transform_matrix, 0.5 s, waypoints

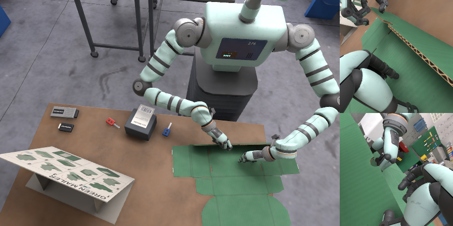R 439 -47 65, 26 26 -93, 66 65 37, 24, tips 14 14 90, 13 66 91, 5 36 62. L 480 76 15, 0 0 -100, -4 100 0, 35, tips 12 -6 105, 11 -70 108, 5 -38 53. Base. Camera 849 -314 1023, -52 2 -86, -3 100 4
right matrix: -0.703 0.661 0.264 0.439 0.711 0.653 0.261 -0.047 0.000 0.371 -0.929 0.065; gripper: 0.024; thumb: 0.014 0.014 0.090; index: 0.013 0.066 0.091; middle: 0.005 0.036 0.062
left matrix: -0.999 -0.040 0.003 0.480 -0.040 0.999 -0.002 0.076 -0.003 -0.002 -1.000 0.015; gripper: 0.035; thumb: 0.012 -0.006 0.105; index: 0.011 -0.070 0.108; middle: 0.005 -0.038 0.053
base: 0.000 0.000 0.000

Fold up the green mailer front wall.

right matrix: -0.643 0.729 0.233 0.469 0.766 0.614 0.193 -0.047 -0.002 0.302 -0.953 0.044; gripper: 0.026; thumb: 0.013 0.013 0.090
left matrix: -0.999 -0.038 -0.004 0.478 -0.038 0.999 -0.001 0.077 0.004 -0.001 -1.000 0.003; thumb: 0.013 -0.008 0.106; index: 0.013 -0.073 0.107
base: 0.001 0.001 0.001
